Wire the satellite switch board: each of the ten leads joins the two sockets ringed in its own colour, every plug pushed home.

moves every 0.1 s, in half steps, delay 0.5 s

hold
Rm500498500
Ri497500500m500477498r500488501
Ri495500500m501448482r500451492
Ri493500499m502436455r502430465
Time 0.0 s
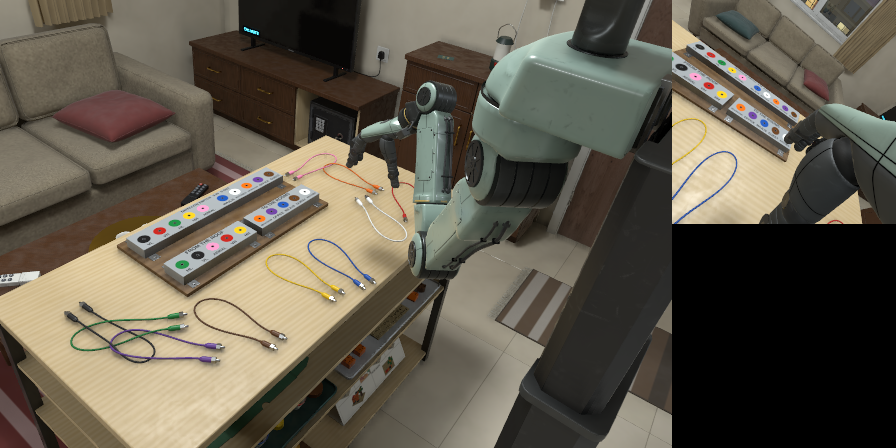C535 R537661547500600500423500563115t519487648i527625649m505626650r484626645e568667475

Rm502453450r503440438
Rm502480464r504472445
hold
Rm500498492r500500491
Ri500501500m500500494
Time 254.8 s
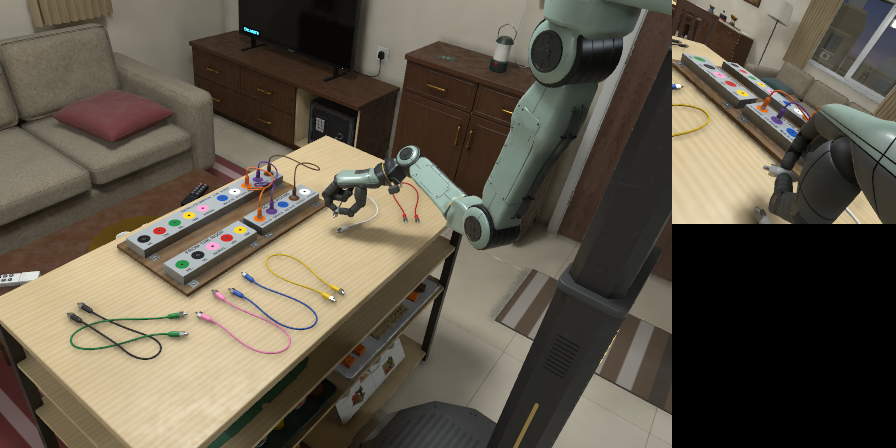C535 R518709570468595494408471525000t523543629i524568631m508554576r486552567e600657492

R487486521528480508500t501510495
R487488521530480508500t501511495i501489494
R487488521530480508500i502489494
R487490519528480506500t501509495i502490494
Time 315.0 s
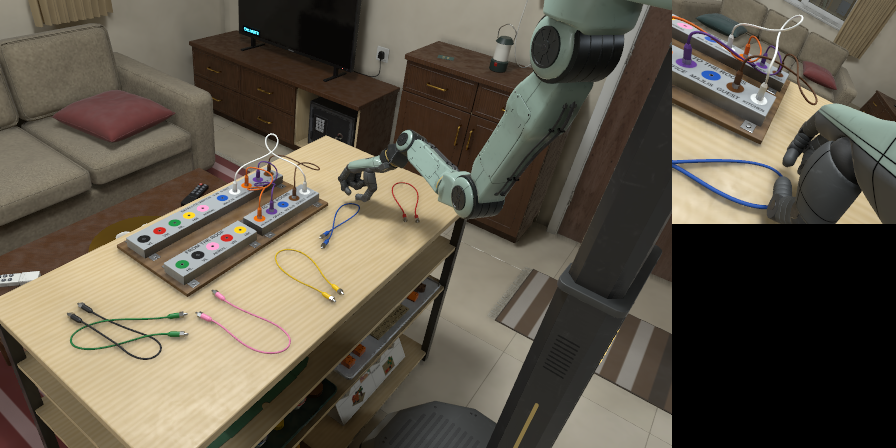C535 R531715599483598487424495565006t522538628i524575631m508552588r487548579e595651510

R465526410479508517500
R474524426483506513500
R481518447489504509500
R490510471494502506500
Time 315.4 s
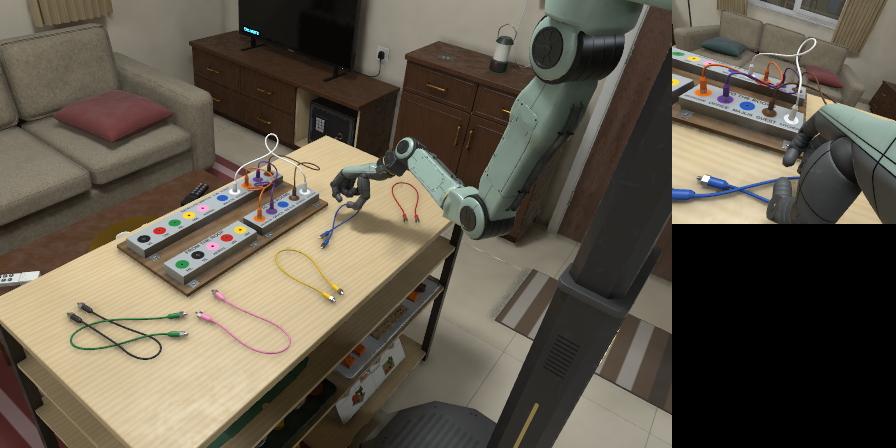C535 R523711579471593476428495569007t522538628i524575631m508553589r487548579e599655496

hold
R500500500
hold
hold
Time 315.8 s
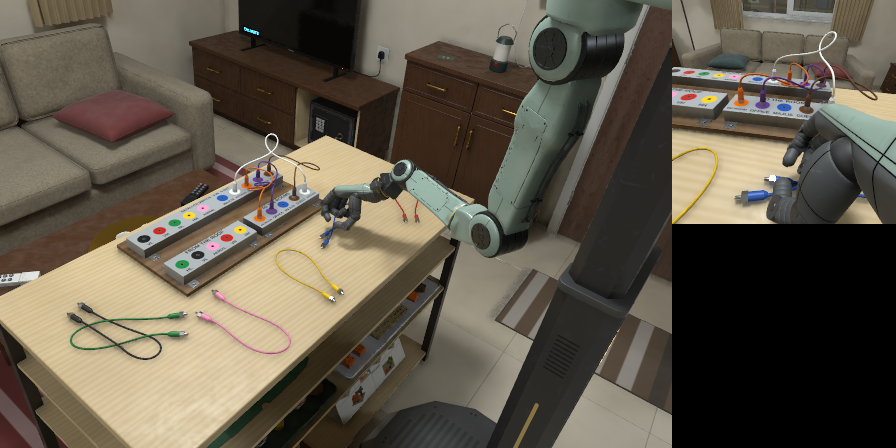C535 R515715559459585466432497574007t522538628i524575631m508553589r487548579e603657485

R500498504504494498500
R500498508508488496500
R499500512510480493500
R501500514513474491500
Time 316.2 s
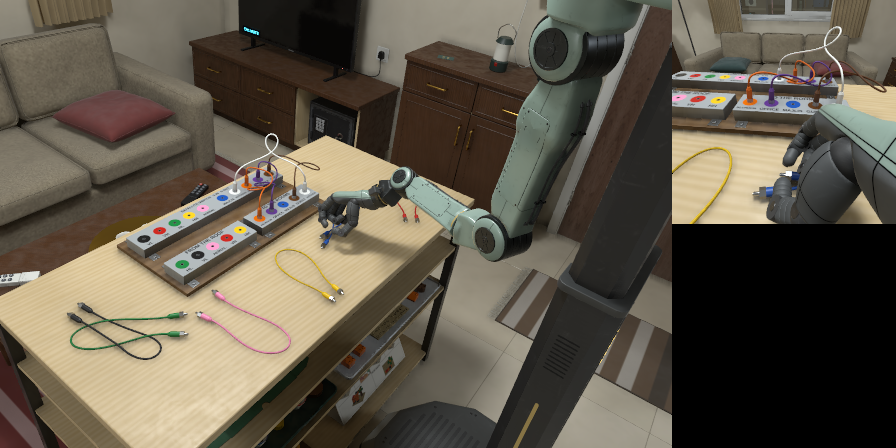C535 R514717555457583464433498574007t522538628i524575631m508553589r487548579e604657483

R501498514517472491500
R501498514517472489500
R501498514517472489500
R501498512515472491500
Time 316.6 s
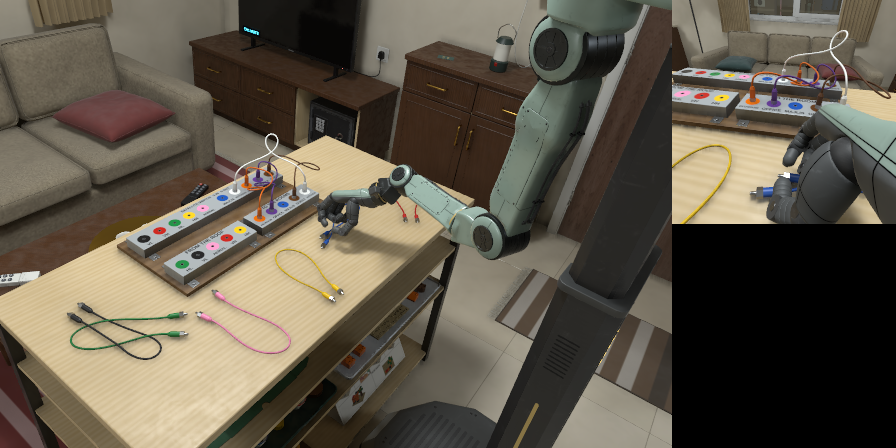C535 R514717556461585465428496570007t522538628i524575631m508553589r487548579e603657484

R501500510512478493500
R500500508508486494500
R500498504504492496500
hold
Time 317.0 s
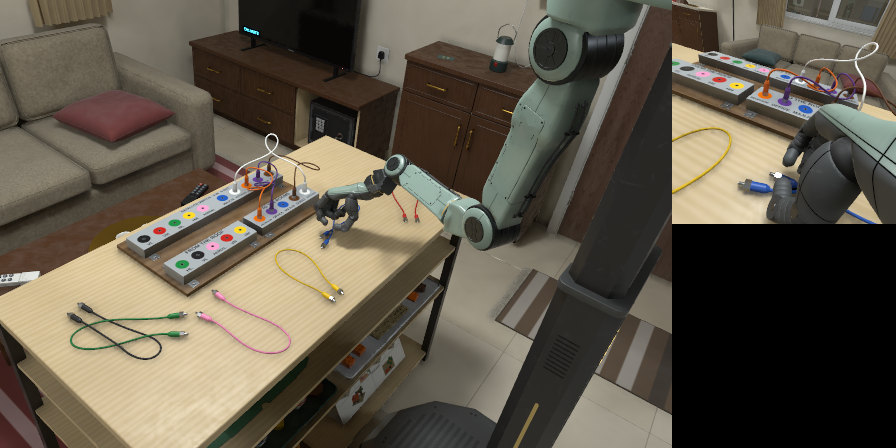C535 R514716560475592469415495552007t522538628i524575631m508553589r487548579e599656491

hold
R497508490494502504500
R493518480488502505500
R492528469482504507500
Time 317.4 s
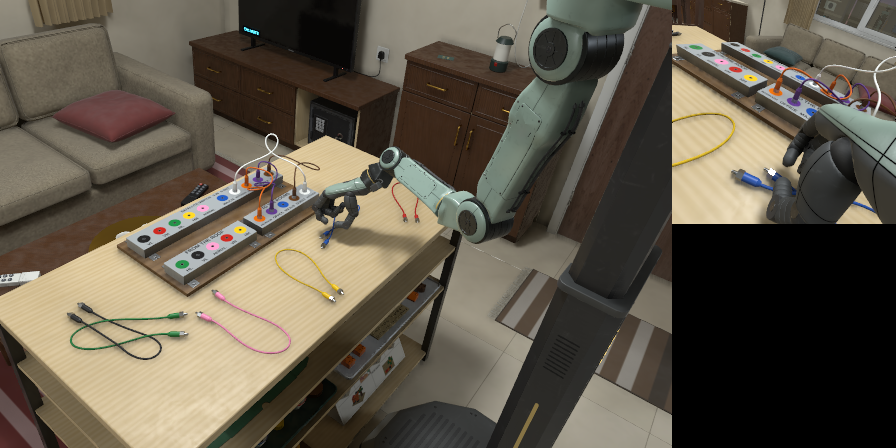C535 R515717562484595473408496539007t522538628i524575631m508553589r487548579e597655496

R488530465477504509500
R490526469480504507500
R495520482486504505500
R497518490494502504500
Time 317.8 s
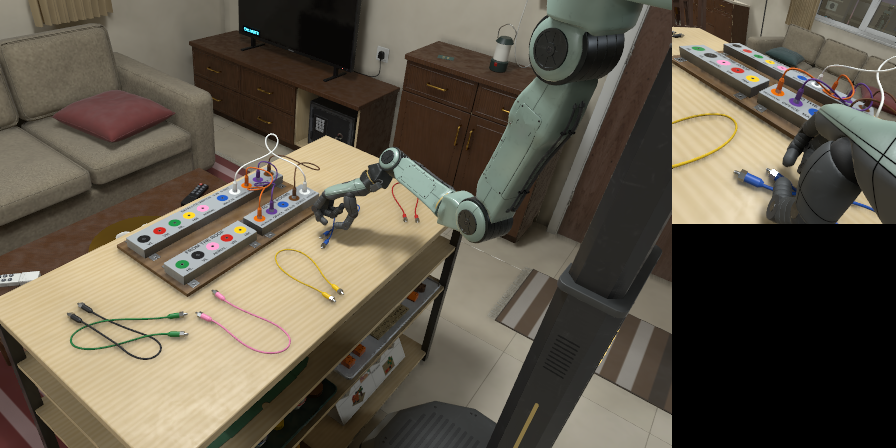C535 R515718560483594470408496539007t522538628i524575631m508553589r487548579e596655496

R498518492
R498520496
R500522496r500500501
R502522494
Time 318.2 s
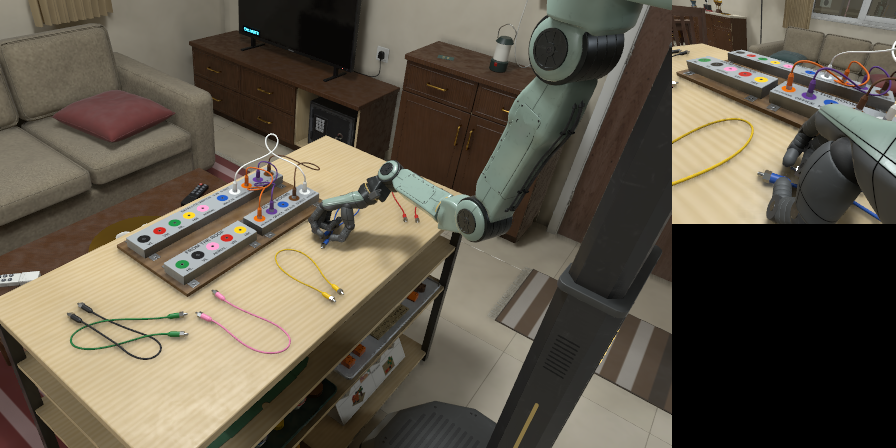C535 R512723553477588458409497542007t522538628i524575631m508553589r487548579e596655497

R502522492t500502500i500498500
Rt500505500i500495500
Rt500504500
Rt500503500i500495500
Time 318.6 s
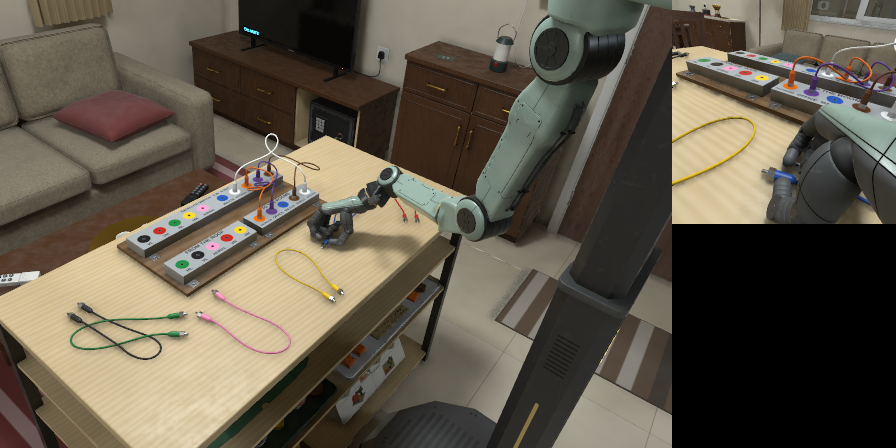C535 R511726553476587458410495543007t522538628i524575631m508553589r487548578e596655497

Rt500502500i501495500
Rt500502500i501495500
Rt500498500i500495500
Rt500501499i500498499r500500501
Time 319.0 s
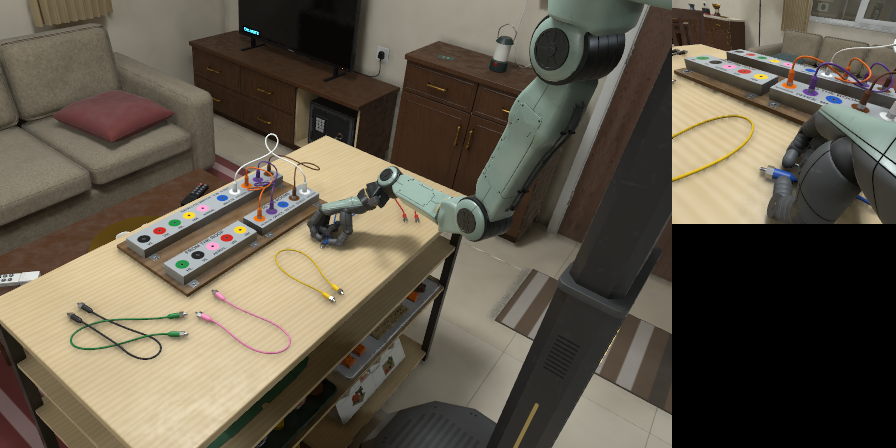C535 R511726553476588459410495543003t522540628i524572631m508553589r487548578e596655497

Rt501505497i501495496m500500497r500500499
Rt501510495i502492494m500500496r500500497
R503516488t501511495r500500497
R503510488t501512495i502490495m500500496r500500497
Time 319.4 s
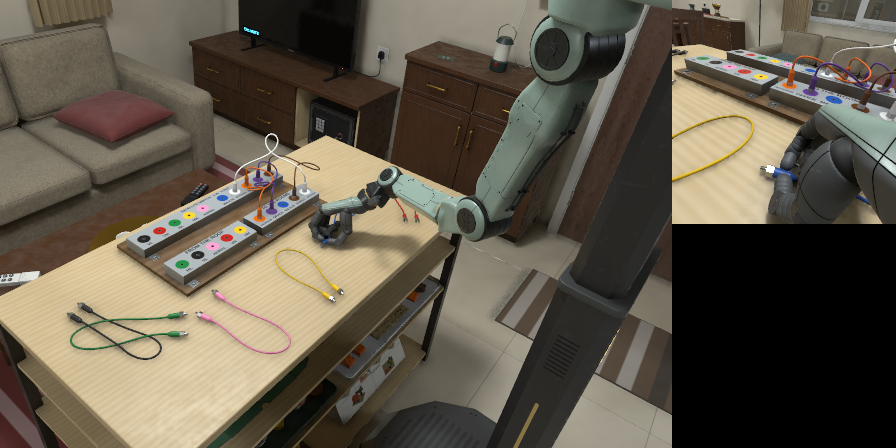C535 R511726553476588459410495543000t522542629i525568631m508553589r487548578e596655497

R503500490m500500496r500501497
R500490494r500501497
R500480498m500500496r500501497
R500472500
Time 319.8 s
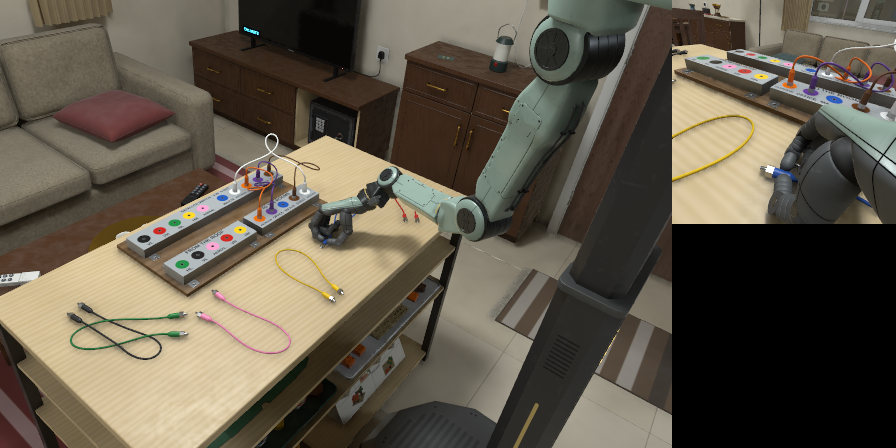C535 R511727553476588459410495542000t523541628i525567630m508553586r487549575e596655497

R500472500t501510495m500500496r500501497
R500482500
Ri501489493m500501497r500501498
hold
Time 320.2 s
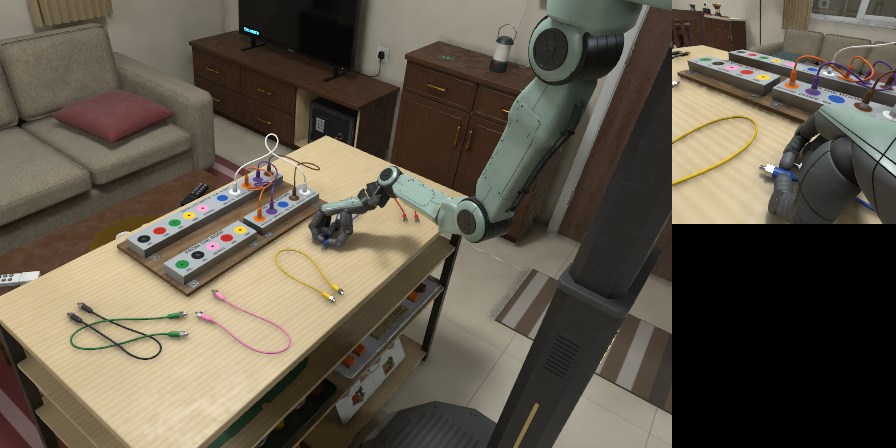C535 R511725552476587457410496543000t523543628i526567631m508553582r487550571e596655496

hold
hold
hold
hold
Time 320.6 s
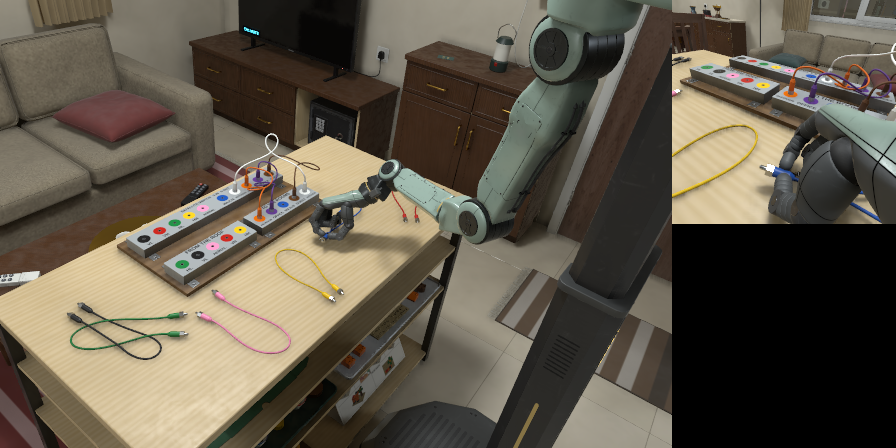C535 R512720552476587457410497543000t523543628i526567631m508553577r486551568e597655495

R516508495496500502500
R533514490492500504500
R537518488490500503500
R533516492492500504500
R522520493494500502500
R512520497t501508496i501492495
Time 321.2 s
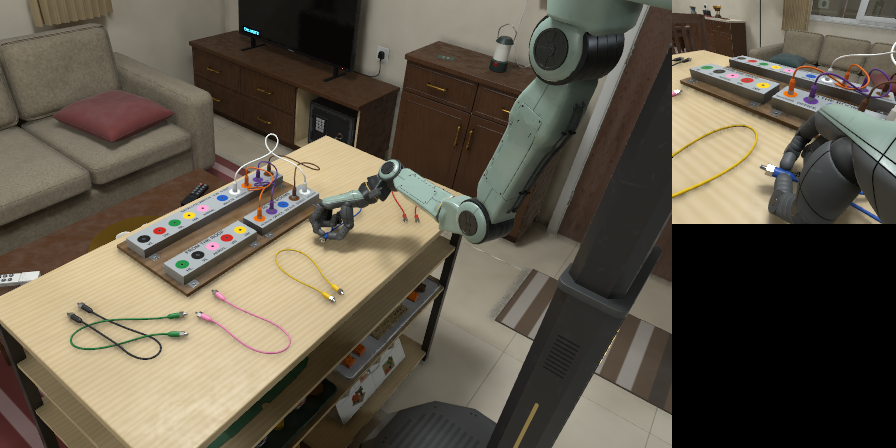C535 R512720552476587456410497543000t523542628i526567631m508554576r486551568e597655495

R504512498t500503499i500497499
Rt500499500i500501500
hold
R500502500t500498500i500501500
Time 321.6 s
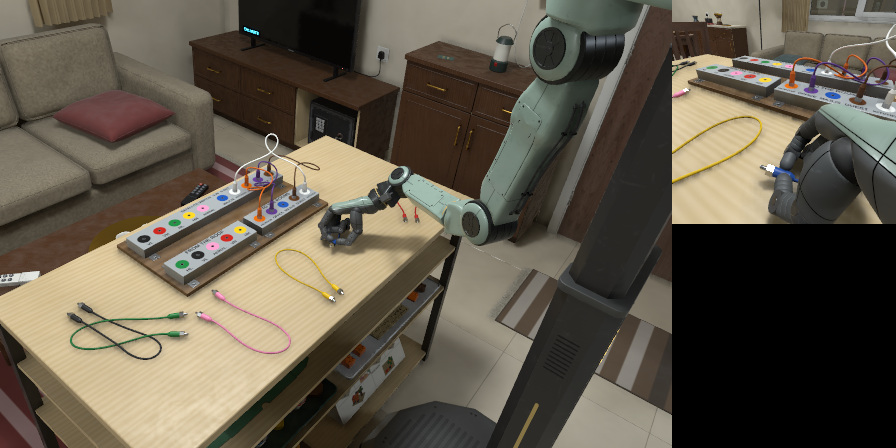C535 R519724550474583451410497543000t523542628i526567631m508554576r486551568e599656494

Ri500502500
Rt500496500i500504500
Rt500495500i500504500
Rt500497500
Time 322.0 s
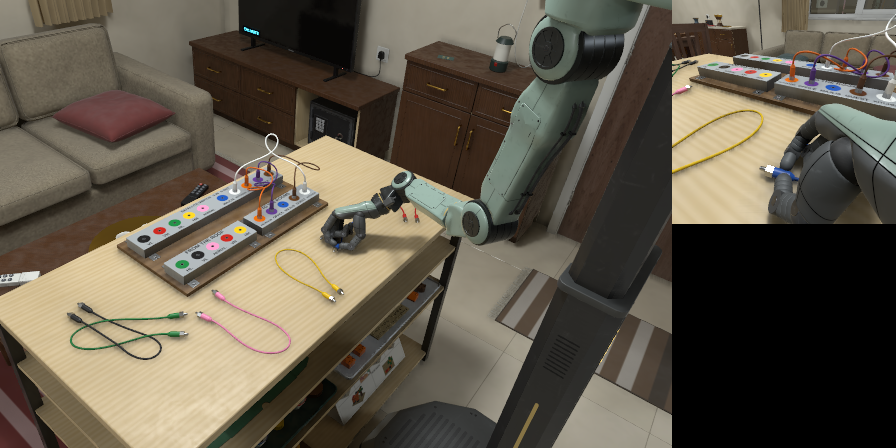C535 R520726549474582450410497543000t523542628i525567631m508554576r486551568e599656494

Ri499503500m500499506r500498505
Rt500502500m500499507r500499506
R498504496m500500507r500499506
R496508494m500500507r500499507
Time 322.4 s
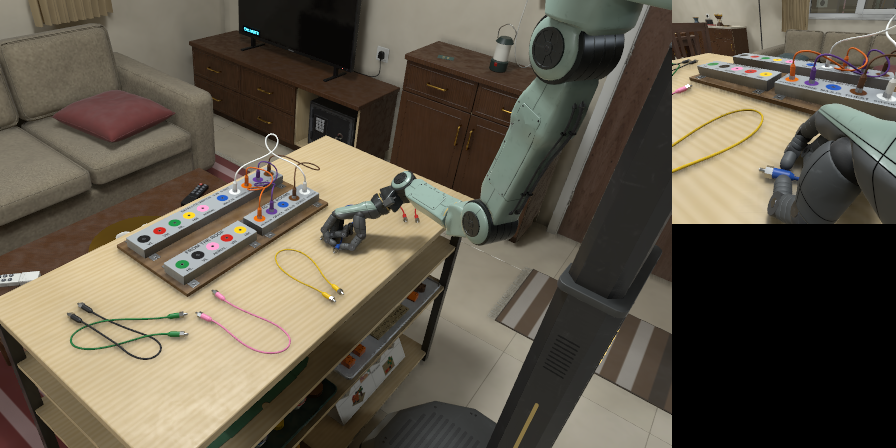C535 R520727549474583450410497543003t523540628i525570631m508554576r486551568e599656494

R498510494m500500506r500499508
R498512494r500498506
R498514496r500500506
Rt499500501i499498500m500500502r500501504
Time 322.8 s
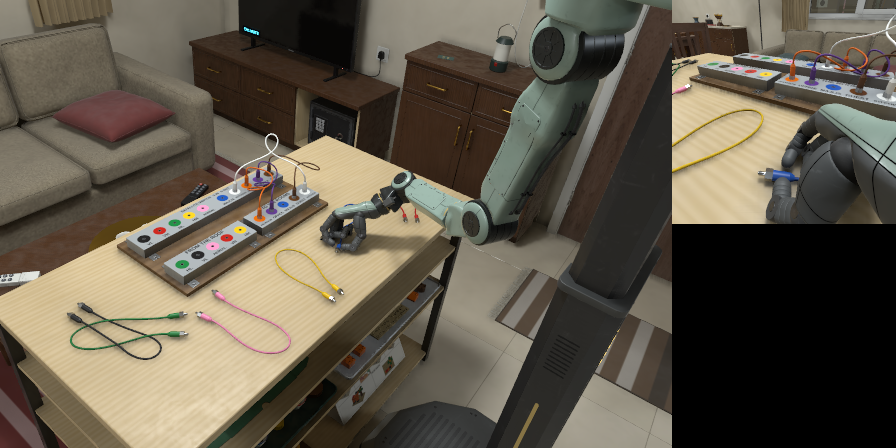C535 R520727549474583450410497543007t523538628i525574631m508553582r487550572e599656494

Rt499503501i500494500r500502502
Rr500502501
Rt499503501i501494500
Rt499500500i500498499r500501501
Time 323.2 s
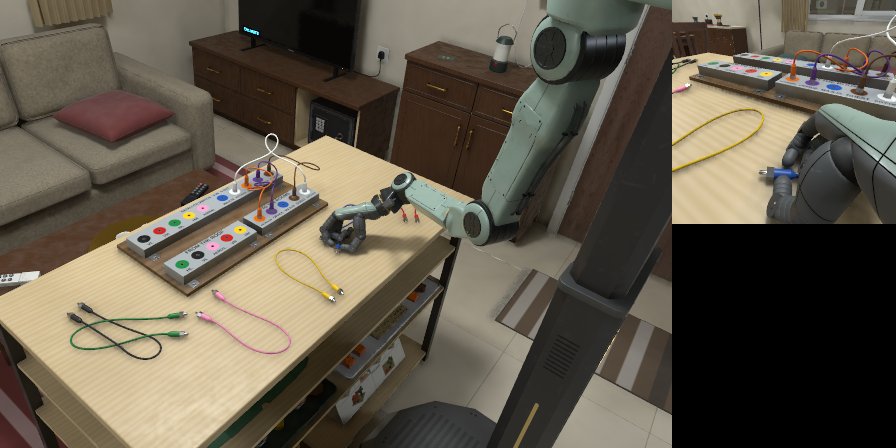C535 R520727548473583451410497543005t523539628i524574631m508553588r487547578e599656494

Rt499504498i501494496m500500497r500501499
Rt500509496i502490494m500499496r500500497
Rt500511496i502489494r500500497
R498510496t500510496m500500496r500500497
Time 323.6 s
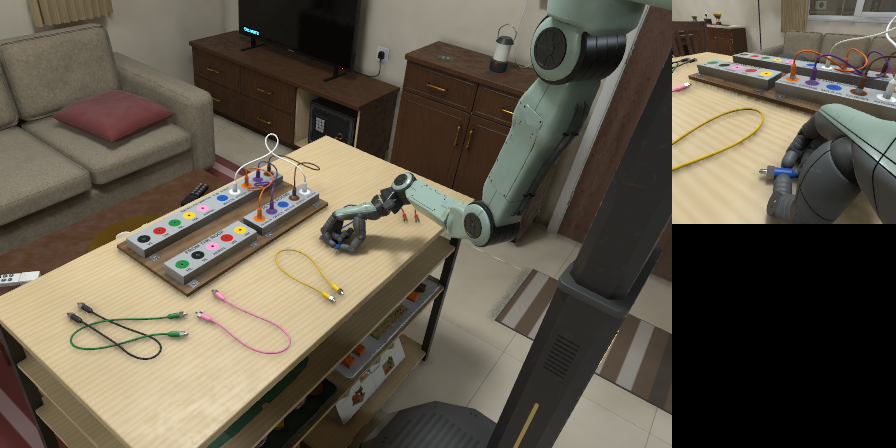C535 R520727548473583452410496544001t523541628i524570631m508553590r487548579e599656493

R500504494t500510496m500500496r500500497
R500496494m500500496r500500497
R500486496i502490496m500500496r500501497
R500478498t500509496i501492496m500500496r500501497
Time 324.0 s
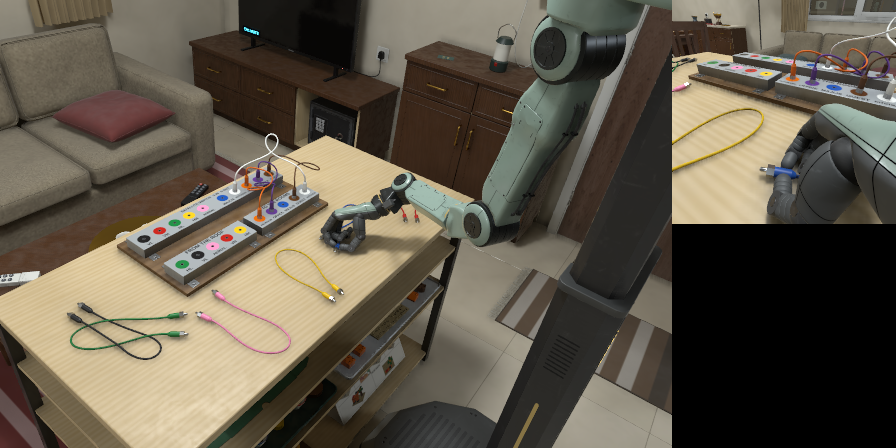C535 R520727549473583452410496543000t523541628i525568630m508552587r487548577e599656494

R502472500t500506498i501495498m500500496r500501497
R500472502t500505498i501496498m500500497r500501497
R498482502m500501497
Rr500502498
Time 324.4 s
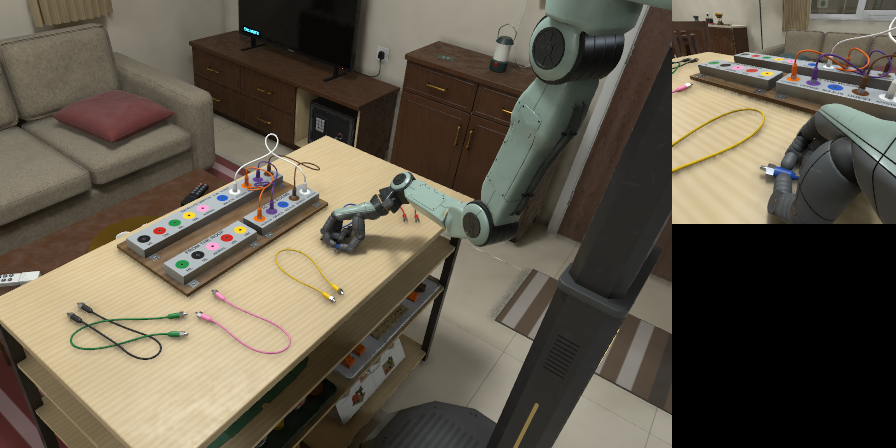C535 R520727548474583451410497543000t523542628i525567629m508552583r487548573e599656493

Rm500502499
hold
R500498500502498500500
R496492504508496502500
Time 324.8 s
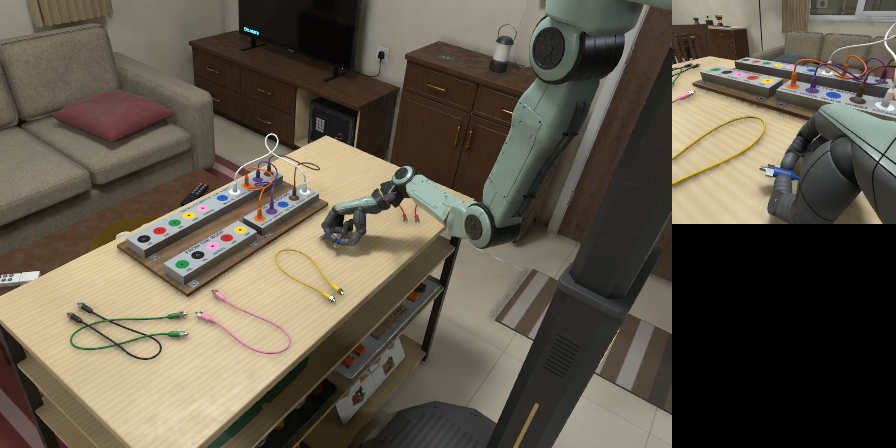C535 R520721548474583450410497543000t523542629i525567630m508552578r487550569e600656492

R490484507514492505500
R485476511522488507500
R481468515529486510500
R479466515531484512500
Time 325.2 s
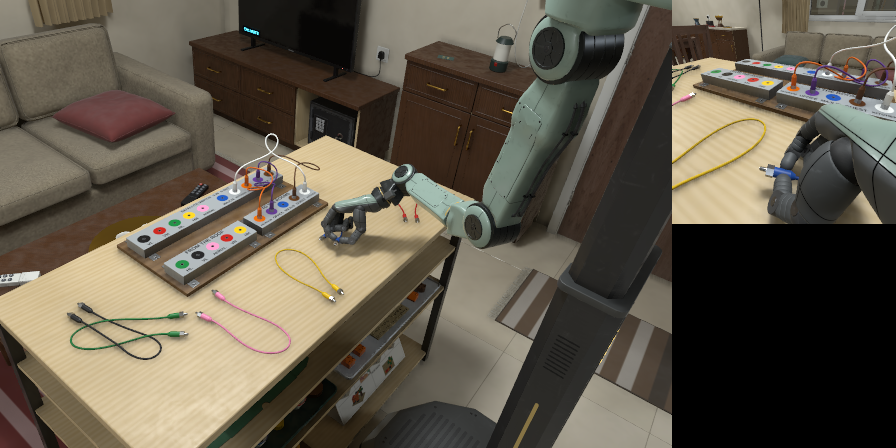C535 R520720548474583450410497543000t523542629i525567630m508554576r487552567e600656492

R479466515531484512500
R477468517531484512500i501495498
R477472517531484510500t500507497i501494497
R479472517531486510500t500505498i501495498
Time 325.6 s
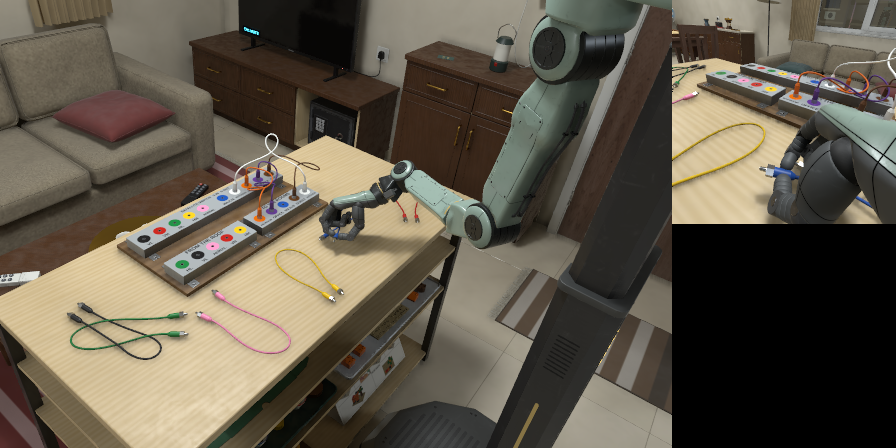C535 R518717550474587457408490537000t523542629i525567630m508554576r487552567e600656492

R479474517531486510500t500506497i501494497
R477476515531484510500t500507497i501493497
R477478517531484510500t500508496i501492496
R477482519531484510500t500510495i501491495
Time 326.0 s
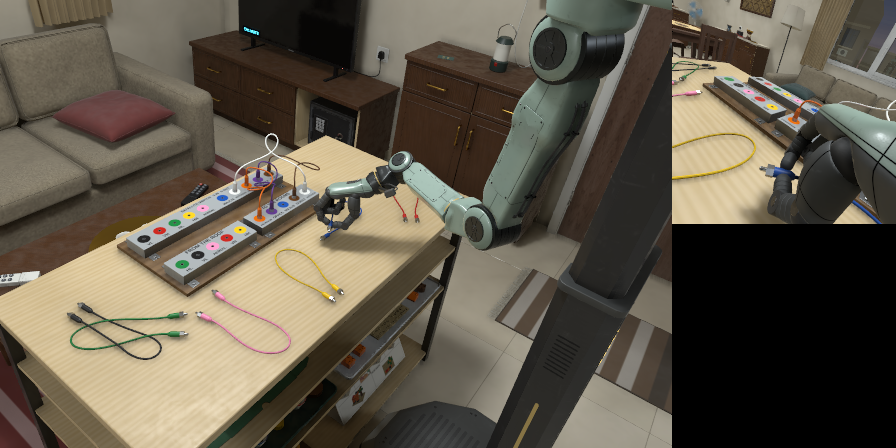C535 R513710554470592476405475521000t523542629i525567630m508554576r487552567e600656491

R477484517531486510500t501511495
R477486515531486510500i502490495
R479488515531484510500t501512495
R479488515531486510500
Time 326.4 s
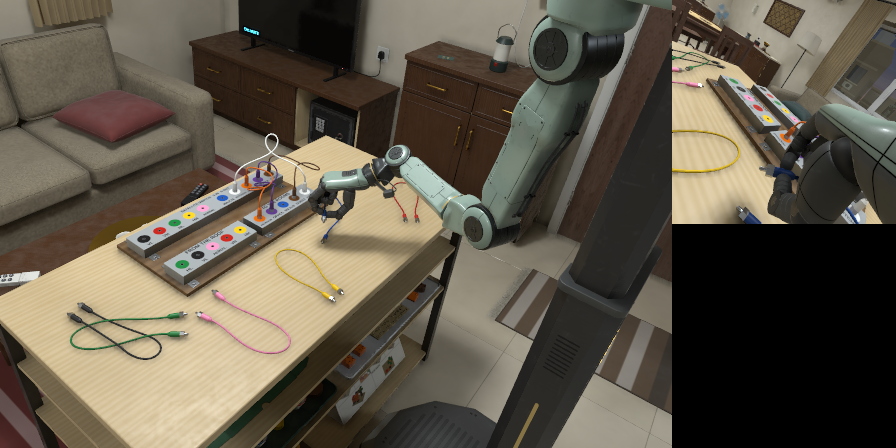C535 R508704559465594495406465502000t523542629i525567630m508554576r487552567e599656491

R481492515534486508500
R479494515534486508500t501510495i502491495
R479494515532486508500t500506497i501494497m500500499
R479494515532486508500t500505497i501495497
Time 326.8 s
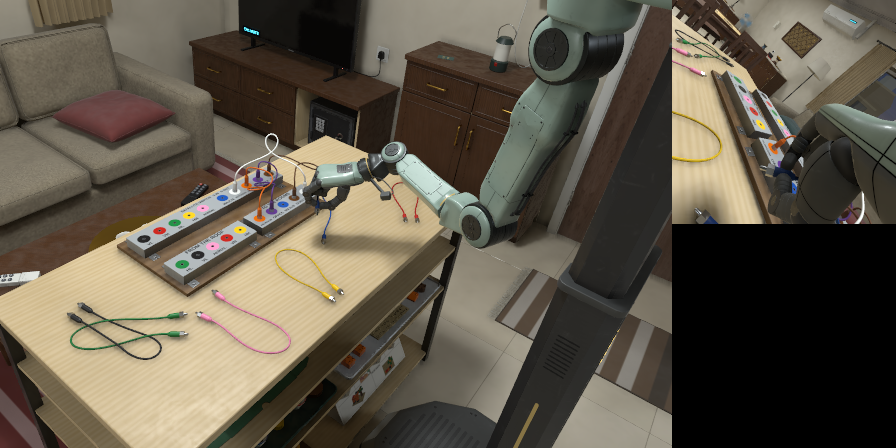C535 R502701563458590513410461482000t523542629i525566630m508554576r487552567e598656493

R479496515534484508500
R479498515534484508500
R479498517534486508500
R479500517534486508500
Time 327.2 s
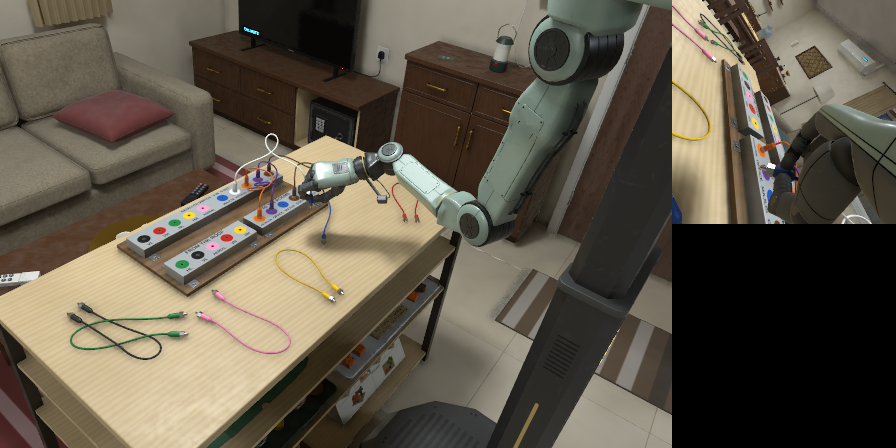C535 R497698567450581530415462462000t523542629i525567631m508554576r487552567e597655494

R479502517534486508500
R479502517532488508500
R479502515532488506500
R481502513526490505500
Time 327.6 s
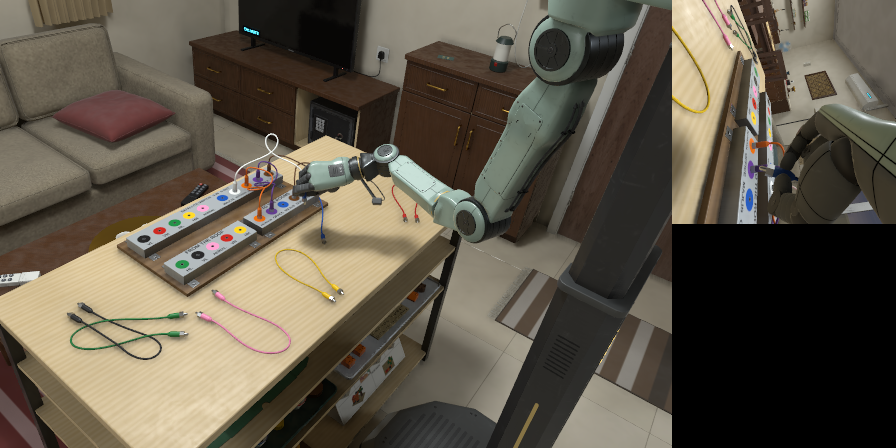C535 R492697571441569543423469444000t523542629i525567631m508554575r487552567e595655496

R487502509518492503500
R494500504510496501500
hold
hold
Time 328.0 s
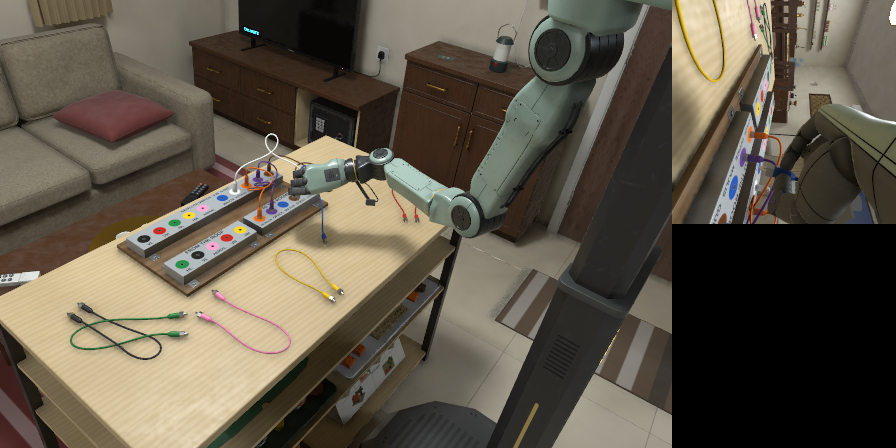C535 R487696576433553552431481430000t523542629i525567630m508554575r487552567e592654499

hold
hold
hold
R500498500e502514498
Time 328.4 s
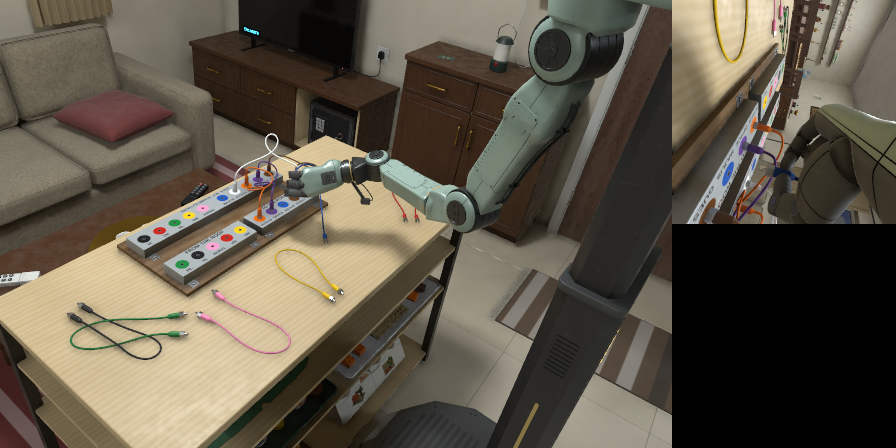C535 R484696578428543555436490424000t523542629i525567630m508554575r487552567e590653502

Re502526496
Re504534494
Re502536496
Re502536496
Re502534498
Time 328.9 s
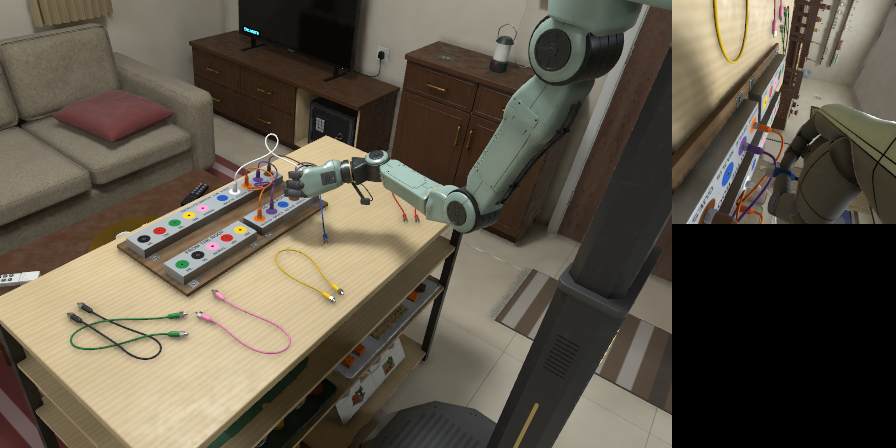C535 R484696578428543555436490424000t523542629i525567630m508554575r487552567e590653502

R500500500e502532498
Re502526498
hold
R500500500e500508500
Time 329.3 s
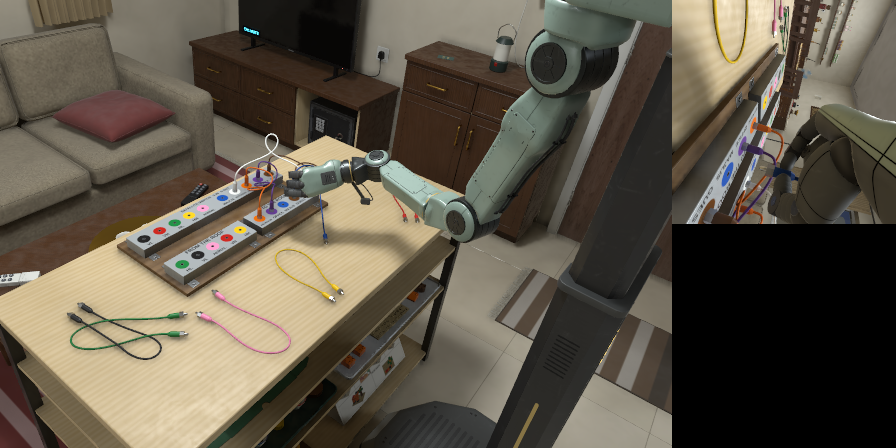C535 R484696578429543555436490424000t523542629i525567630m508554575r487552567e591660501

hold
hold
hold
hold
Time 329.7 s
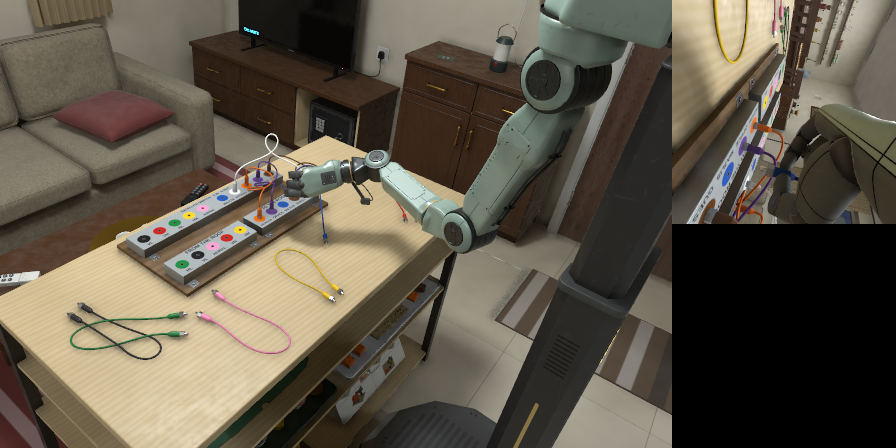C535 R484696578429543555436490424000t523542629i525567630m508554575r487552567e591667501

R496516504502500498500
R489532509
R481534515502500496500
R477528519502498496500
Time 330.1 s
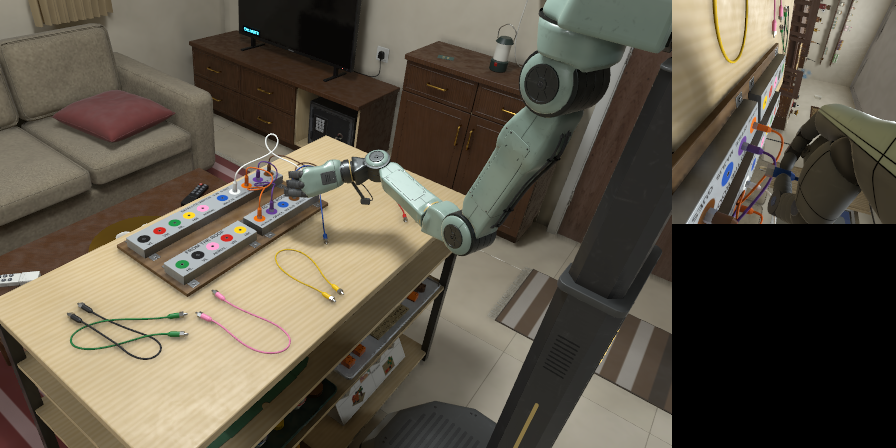C535 R484696578428543555436490424000t523542629i525567630m508554575r487552567e591668501

R479522517t501507497i501494497m500500501
R481514515500500498500t501508496i501493496
R487510511t501507497i501494497
R492508508t500508497i501493497
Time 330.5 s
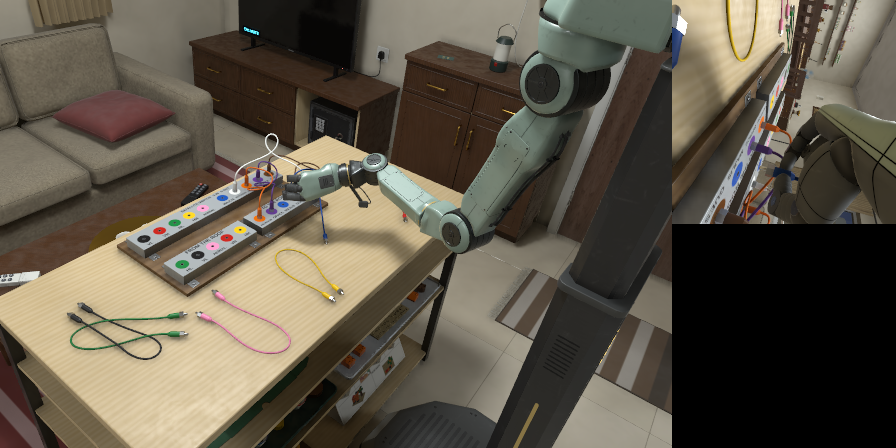C535 R482701580429544556435492424000t523542629i525567630m508554575r487552567e589667503

R496510502t500505498i501495498
R500508500
R500508500
R500508500
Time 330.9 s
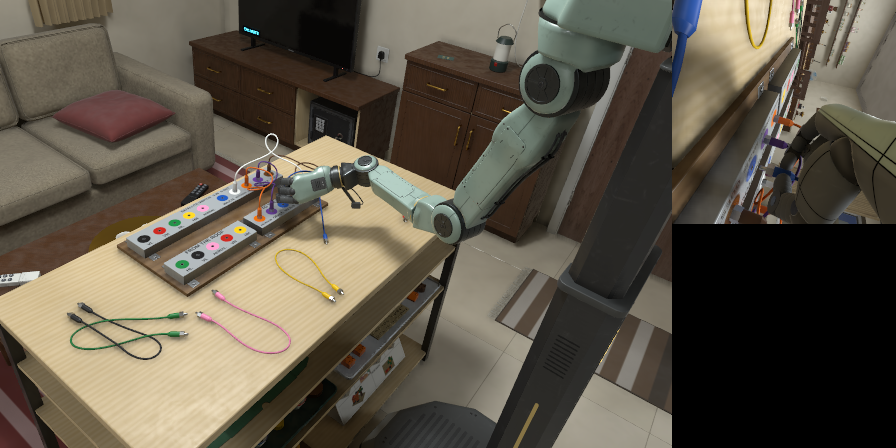C535 R478705583429544555436493424000t523542629i525567630m508554576r487552567e586665507

R500506500
R500506500
Rt501507497i501493496
Rt501508497i501492496
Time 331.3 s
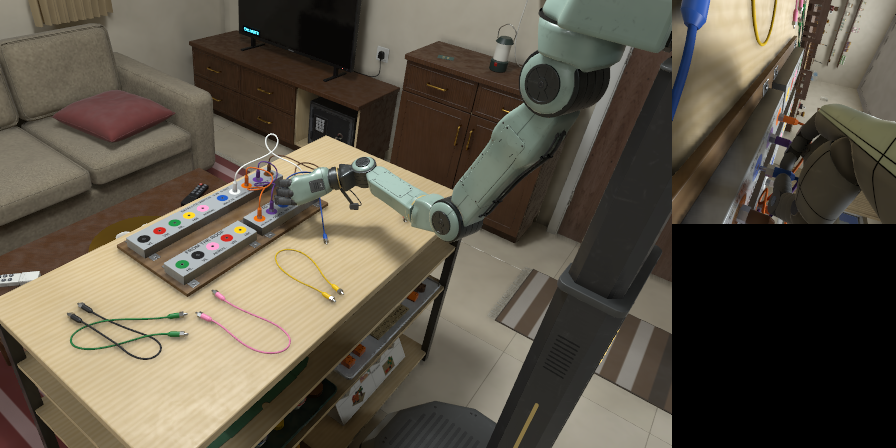C535 R477707583429544555436493424000t523542629i525567631m508554576r487552567e585665508

Rt502509496
Rt502510495i502491495
Rt502513494i502488493
R500504500t503517491i503484490
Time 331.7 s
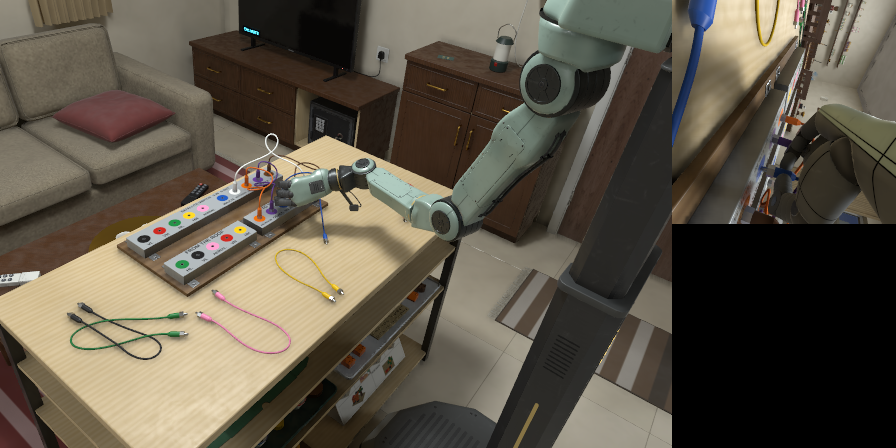C535 R477708583429544555436493424000t522542629i525567631m508554576r487552567e585664509

R500506500
R500508500t503518491i504483490
R502512500
hold
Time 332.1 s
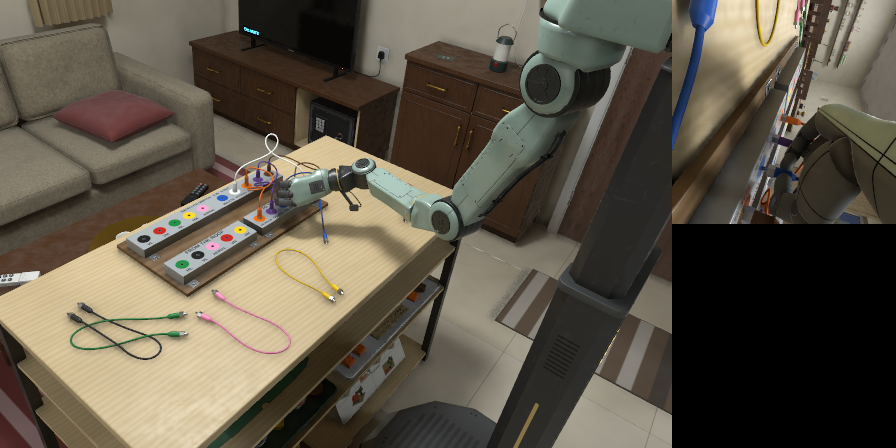C535 R477708584429544555436493424000t522542629i525567631m508554576r487552567e585664509

hold
R502516500t503519489i504481488
R502522500t504521488i505480486
R502524500i505479486
